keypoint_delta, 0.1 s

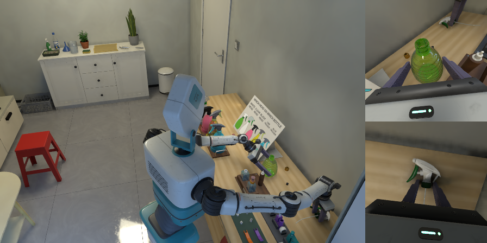R 697 1223 865, 14 99 3, 20 0 -98, 45. L 532 1183 1181, 70 60 -39, -49 0 -87, 108. Base. Camera 1239, -1 57 82, 100 2 0

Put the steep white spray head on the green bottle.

R500500500501500495499500505 L500500500502500504497500496 B500500500
